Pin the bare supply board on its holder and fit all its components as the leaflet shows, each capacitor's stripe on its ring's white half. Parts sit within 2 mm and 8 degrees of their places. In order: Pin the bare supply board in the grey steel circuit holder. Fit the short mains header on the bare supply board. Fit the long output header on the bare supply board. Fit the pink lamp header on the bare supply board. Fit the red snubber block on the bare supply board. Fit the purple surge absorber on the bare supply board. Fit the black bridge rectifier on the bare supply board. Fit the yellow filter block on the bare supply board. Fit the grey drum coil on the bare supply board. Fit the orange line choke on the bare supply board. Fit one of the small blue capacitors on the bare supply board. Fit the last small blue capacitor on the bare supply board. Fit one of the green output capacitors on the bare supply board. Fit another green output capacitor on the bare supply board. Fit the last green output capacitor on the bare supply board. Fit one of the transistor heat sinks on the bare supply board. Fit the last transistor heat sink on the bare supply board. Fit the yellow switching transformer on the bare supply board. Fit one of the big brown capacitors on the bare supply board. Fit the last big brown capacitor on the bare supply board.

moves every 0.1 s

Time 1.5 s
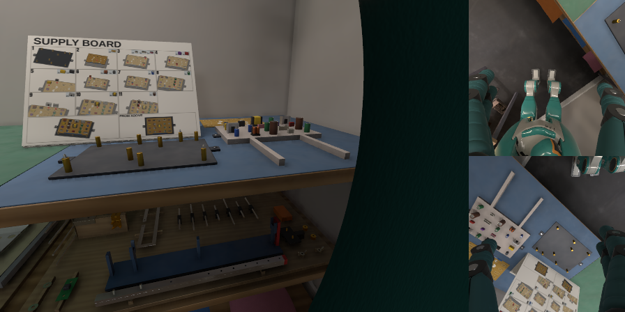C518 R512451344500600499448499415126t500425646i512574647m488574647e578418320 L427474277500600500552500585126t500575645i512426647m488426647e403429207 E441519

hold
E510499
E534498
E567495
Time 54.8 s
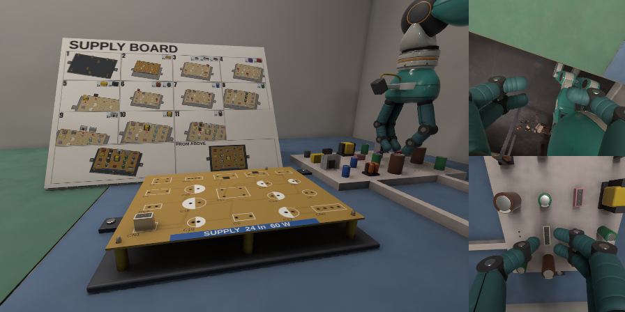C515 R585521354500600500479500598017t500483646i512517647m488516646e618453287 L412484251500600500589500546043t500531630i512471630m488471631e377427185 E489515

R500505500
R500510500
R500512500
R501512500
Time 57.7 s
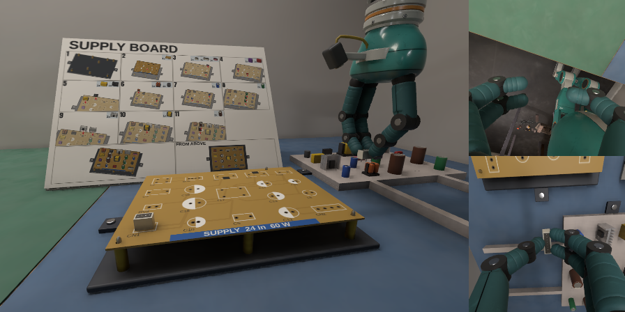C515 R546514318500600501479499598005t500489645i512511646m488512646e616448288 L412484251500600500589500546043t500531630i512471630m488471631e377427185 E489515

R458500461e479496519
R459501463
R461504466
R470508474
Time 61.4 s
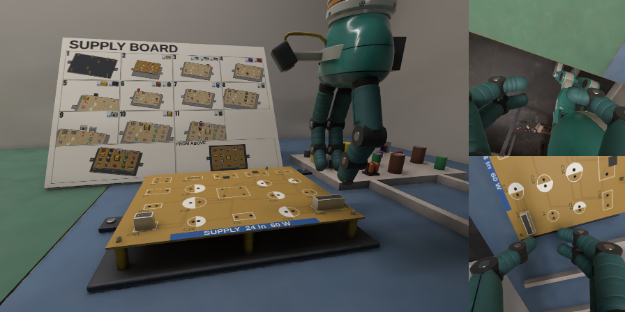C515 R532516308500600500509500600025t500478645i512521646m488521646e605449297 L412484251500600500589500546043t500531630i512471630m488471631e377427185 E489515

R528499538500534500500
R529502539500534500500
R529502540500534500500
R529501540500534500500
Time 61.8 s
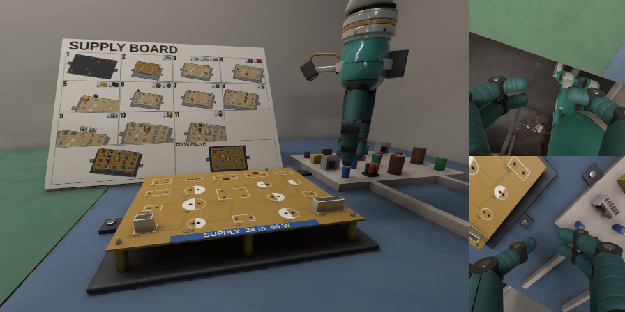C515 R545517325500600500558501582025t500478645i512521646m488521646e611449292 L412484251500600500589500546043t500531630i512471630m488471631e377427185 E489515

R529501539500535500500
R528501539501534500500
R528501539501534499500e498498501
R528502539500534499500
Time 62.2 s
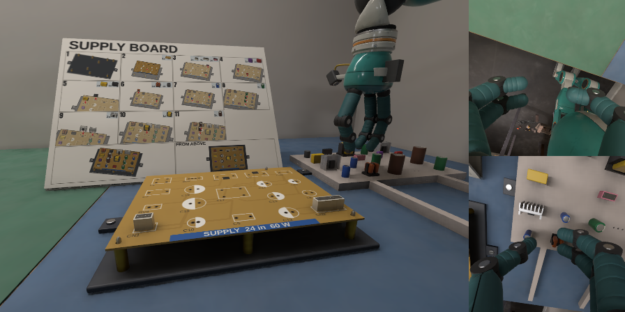C515 R558517343500600500591500541025t500478645i512521646m488521646e612450292 L412484251500600500589500546043t500531630i512471630m488471631e377427185 E489515

R527501539500534500500
R527502537501533500500
R525504534501530500500
R517509524501520500500
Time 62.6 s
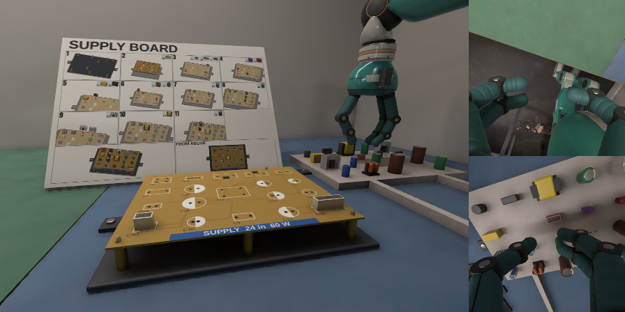C515 R569518358499600500600501495025t500478645i512521646m488521646e609452295 L412484251500600500589500546043t500531630i512471630m488471631e377427185 E489515

R509512513501511499500
R503508505
R501502501500501500500
R500500500
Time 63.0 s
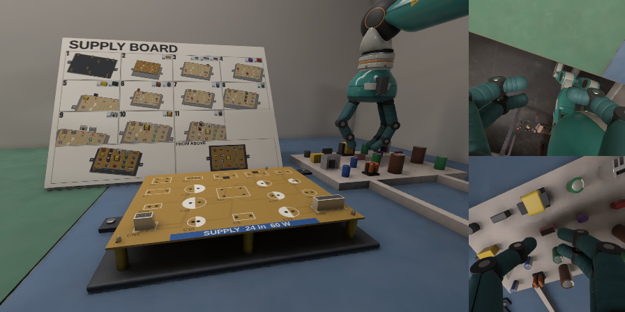C515 R570521360500600500599500488025t500478645i512521646m488521646e608453296 L412484251500600500589500546043t500531630i512471630m488471631e377427185 E489515

hold
R500501500
R501505500
R501510501
R501512501
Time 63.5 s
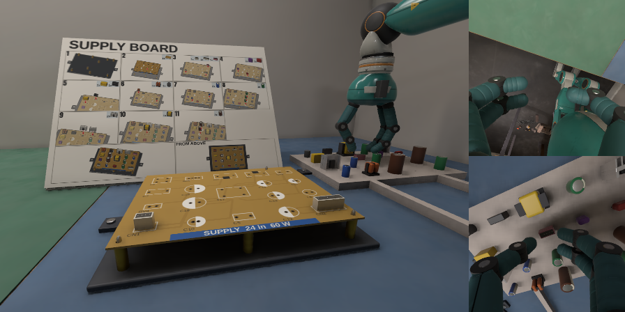C515 R571523361500600500599500488025t500478645i512521646m488521646e608454296 L412484251500600500589500546043t500531630i512471630m488471631e377427185 E489515

R500512500
R500507500
hold
hold
Rt500503500i500496500m500497500
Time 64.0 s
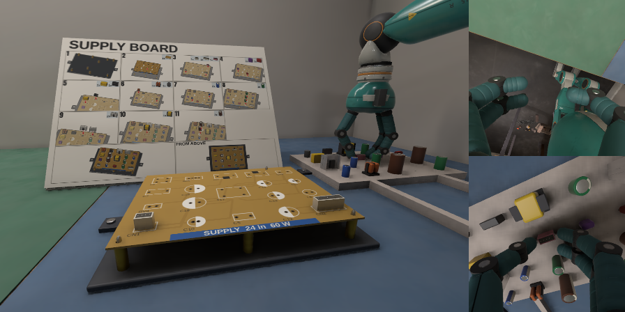C515 R571526361500600500599500489025t500478645i512521646m488521646e608456297 L412484251500600500589500546043t500531630i512471630m488471631e377427185 E489515

Ri500495500m500496500
Rt500504500
Rt500504500i500495500m500496500
Ri500495500m500496500
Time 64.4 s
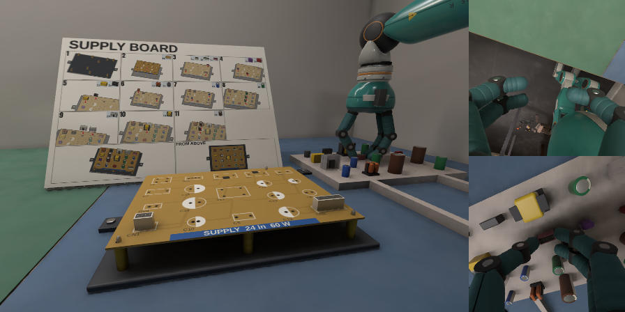C515 R571526361500600500599500489018t500482645i512517647m488517646e608456297 L412484251500600500589500546043t500531630i512471630m488471631e377427185 E489515

Rt500499501i500501500
Rt500498500i500501499m500496500
Rm500496500
hold
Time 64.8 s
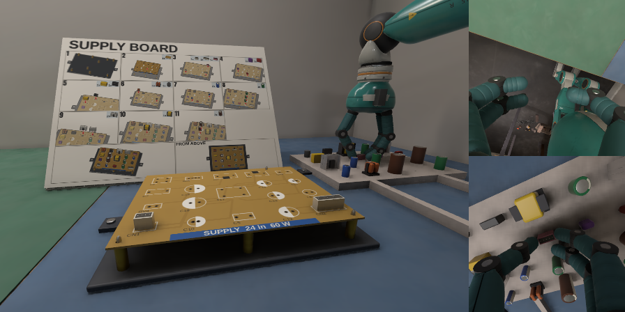C515 R571526361500600500599500489017t500480645i512517646m488512646e608455297 L412484251500600500589500546043t500531630i512471630m488471631e377427185 E489515

Rm500496500
Rm500496500
Ri500501500m500496500
Rm500496500
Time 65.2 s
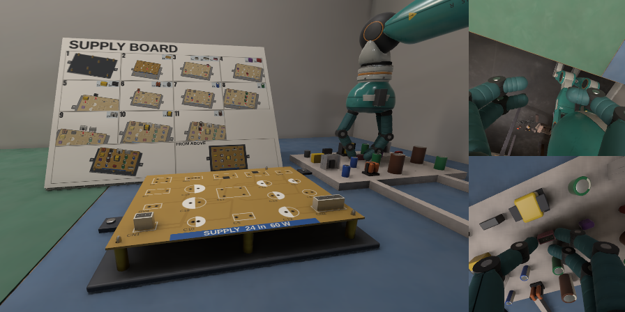C515 R571526361500600500599500488016t500480645i512518646m488508646e608455297 L412484251500600500589500546043t500531630i512471630m488471631e377427185 E489515

Rm500496500
Rt500503500i500498500m500499500
Rm500498500
Rt500505500i500496500
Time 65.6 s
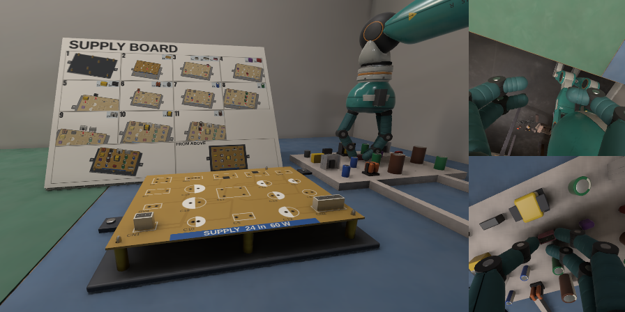C515 R571526361500600500599500489012t500482645i512517646m488505646e608456297 L412484251500600500589500546043t500531630i512471630m488471631e377427185 E489515

Rt500501500i500500501m500499500
Rt500503499i500498499m500498499
Rt500506497i500495498m500496498
R500499500t500507497i500493497m500495498
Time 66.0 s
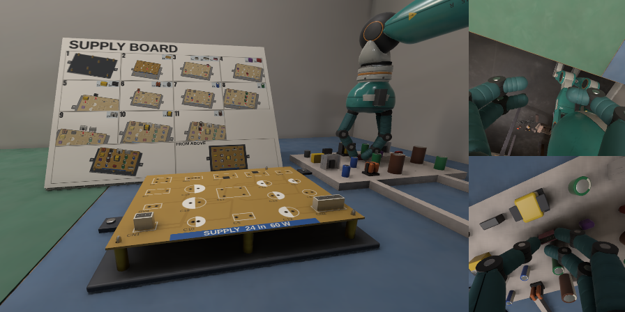C515 R571526361500600500599500489010t500483645i512517647m488503646e608455297 L412484251500600500589500546043t500531630i512471630m488471631e377427185 E489515

R500491500t500507497
R498481499t500506498i500492498m500497499
R488476492
R476477484
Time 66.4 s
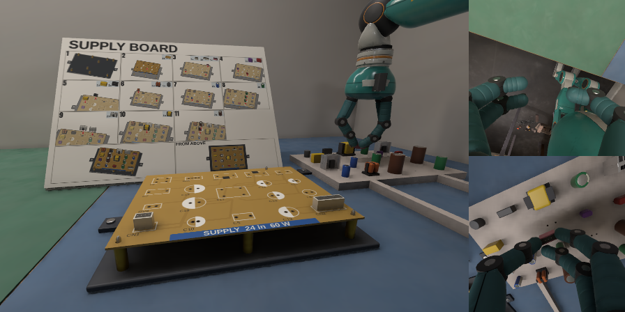C515 R567518358500600500599500489006t500485644i512518647m488499644e608453296 L412484251500600500589500546043t500531630i512471630m488471631e377427185 E489515

R464485476i500491497e498490499
R455495470e495492502
R451499467500500500500e490494506
R451500468
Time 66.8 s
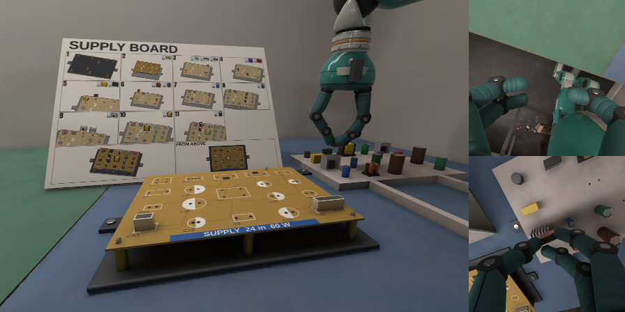C515 R547516345500600501599500489006t500485644i512518647m488499644e606449297 L412484251500600500589500546043t500531630i512471630m488471631e377427185 E489515

R451500467
R451499468
R454501470
R458502472
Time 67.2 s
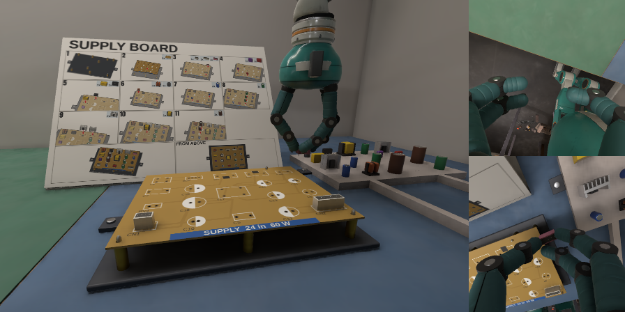C515 R527516331500600501599500489006t500485644i512518647m488499644e597449302 L412484251500600500589500546043t500531630i512471630m488471631e377427185 E489515

R470507480
R484512490
R494509496
R499503499
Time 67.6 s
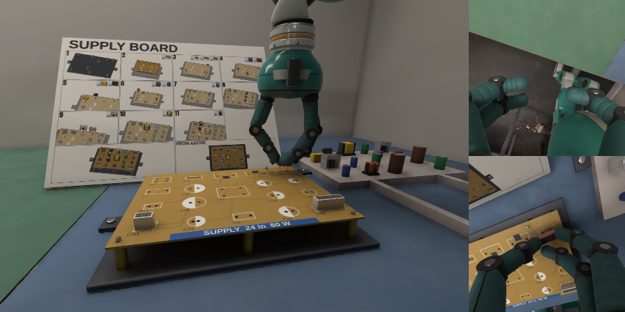C515 R520519327500600500599500488006t500485644i512518647m488499644e592451306 L412484251500600500589500546043t500531630i512471630m488471631e377427185 E489515

hold
hold
R500501501500501500500
R500502501500502500500
R500503501
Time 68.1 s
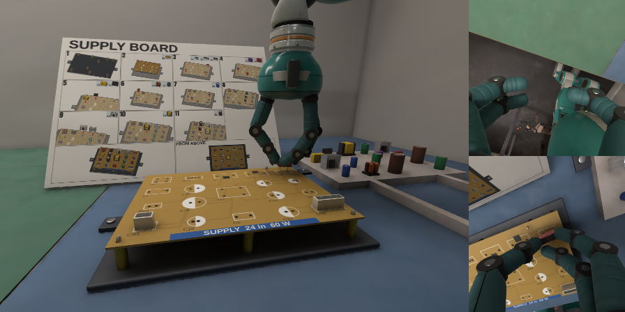C515 R520520327500600500599500487006t500485644i512518647m488499644e592451306 L412484251500600500589500546043t500531630i512471630m488471631e377427185 E489515

R500503500
R500505500e500499500
R500506500t500504499i500490496e500500500
R500504500e500499500
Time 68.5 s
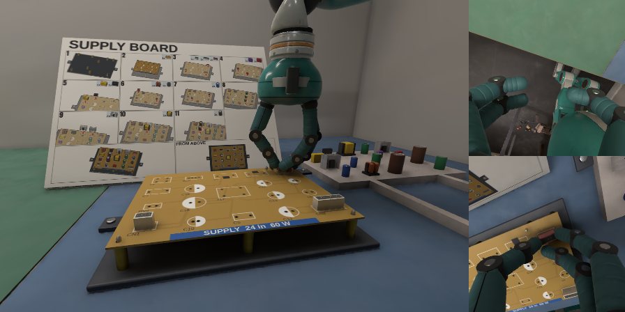C515 R520521327500600500599500487006t500485644i512518647m488499644e591451306 L412484251500600500589500546043t500531630i512471630m488471631e377427185 E489515

Re500500500
hold
hold
Ri500494498
Rt500502500i500498500
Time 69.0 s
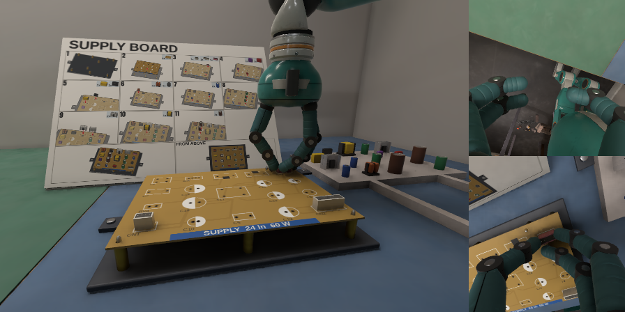C515 R520522327500600500599500487007t500484645i512517646m488499644e591451306 L412484251500600500589500546043t500531630i512471630m488471631e377427185 E489515

Rt500499500i500501500m500501500
Rt500498500i500502500m500503500
Rt500496500i500503500m500504501
Rt500495500i500504500m500505501
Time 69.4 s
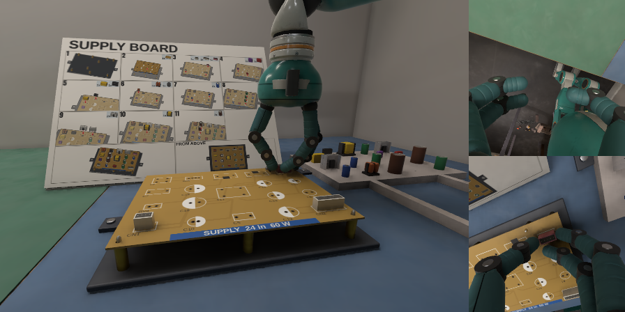C515 R520522327500600500599500487012t500481645i512519646m488502644e591451306 L412484251500600500589500546043t500531630i512471630m488471631e377427185 E489515

Rt500494500i500506500m500516502
Rt500498500i500503500m500517502
Ri500499500m500515501
Ri500498500
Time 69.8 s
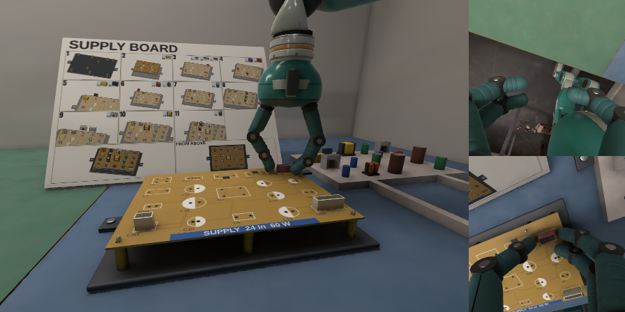C515 R520522327500600500599500487025t500478645i512522646m488518646e591451306 L412484251500600500589500546043t500531630i512471630m488471631e377427185 E489515

R500498500m500504500
R501491501
R505484503
R519484510
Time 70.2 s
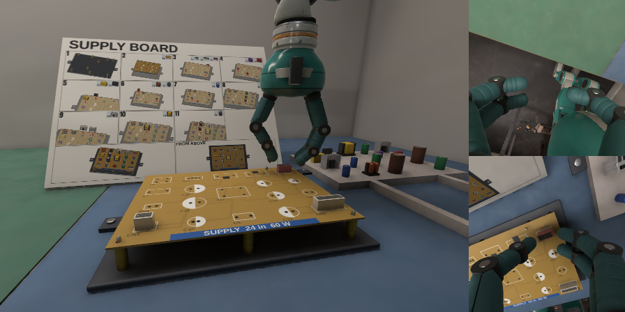C515 R522517328500600500599500487026t500478645i512521646m488520646e592450305 L412484251500600500589500546043t500531630i512471630m488471631e377427185 E489515

R534488518
R545494522
R550499524500501500500
R550501526e524498483
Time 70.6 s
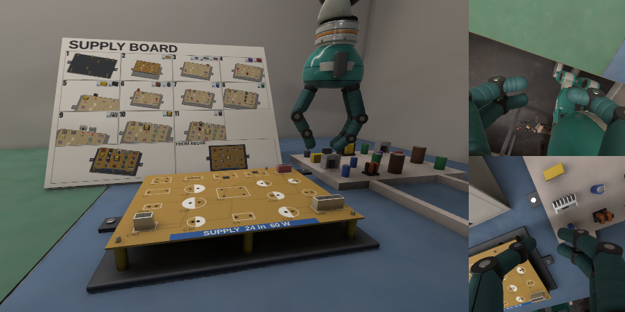C515 R542515338500600500599500486026t500478645i512521646m488520646e604449298 L412484251500600500589500546043t500531630i512471630m488471631e377427184 E489515

R550500526
R550500525
R551501525
R550500526
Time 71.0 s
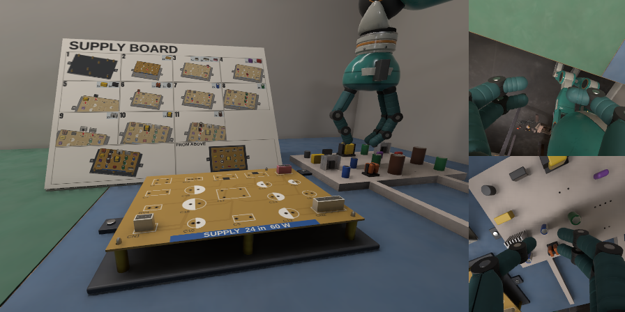C515 R564516350499600500599501486026t500478645i512521646m488521646e611450292 L412484251500600500589500546043t500531630i512471630m488471631e377427185 E489515

R551500526500501499500
R550500525
R549501525
R547503524e497502503
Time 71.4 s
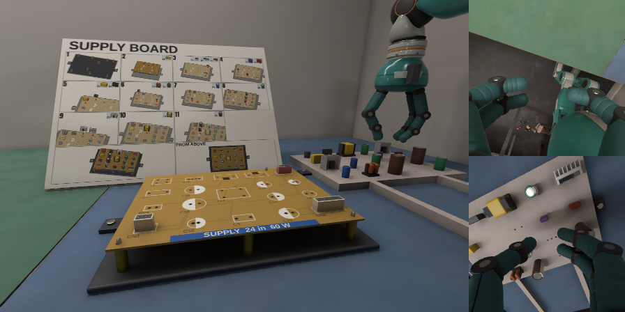C515 R586516361500600500599500485026t500478645i512521646m488521646e613452291 L412484251500600500589500546043t500531630i512471630m488471631e377427185 E489515

R541506521
R525511513
R512516505
R504511502
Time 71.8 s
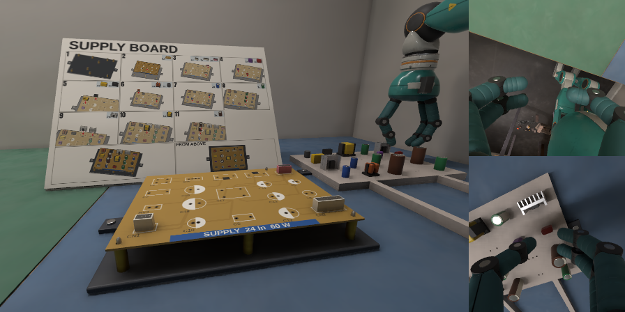C515 R596521366500600500599500485026t500478645i512521646m488521646e612454293 L412484251500600500589500546043t500531630i512471630m488471631e377427184 E489515

R501504501500501500500
hold
hold
R499505500501499500500
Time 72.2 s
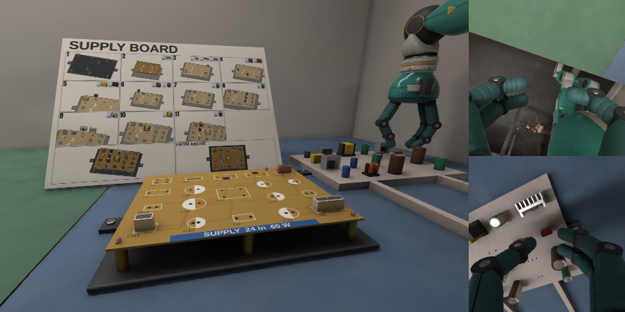C515 R596522366500600500599500484026t500478645i512521646m488521646e612455293 L412484251500600500589500546043t500531630i512471630m488471631e377427185 E489515

R500510500
R500512500500499500500
R500511500
R500507500
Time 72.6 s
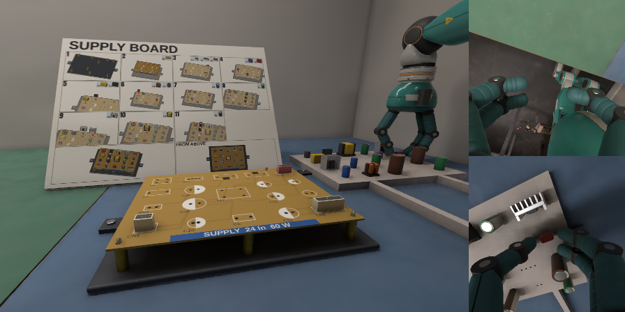C515 R596527366500600500599500486026t500478645i512521646m488521646e612456293 L412484251500600500589500546043t500531630i512471630m488471631e377427185 E489515

hold
hold
Rt500504500i500497500m500497500
Rt500505500i500496500m500496500
Rt500505500i500496500
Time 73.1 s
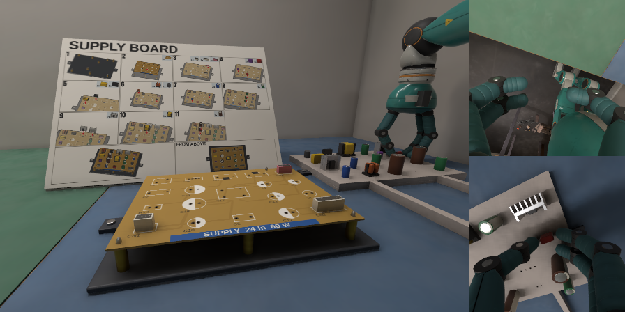C515 R596527366500600500599500486021t500481645i512519646m488519646e612457294 L412484251500600500589500546043t500531630i512471630m488471631e377427185 E489515

Rt500505500i500496500m500496500
Rt500505500i500496500m500496500
Rt500505500i500496500m500496500
Rt500501500i500499500m500496500
